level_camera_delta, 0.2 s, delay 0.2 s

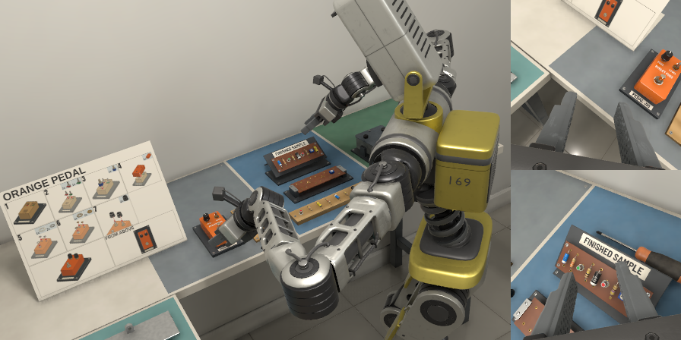R 51 823 1525, -70 68 22, 31 0 95, 40. L -197 821 1027, -61 68 41, 56 0 83, 39. Base. Camera 982, -7 53 84, 99 14 0

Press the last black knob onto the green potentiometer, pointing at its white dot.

R500500500500500500500 L500500500500500500500 B500500434
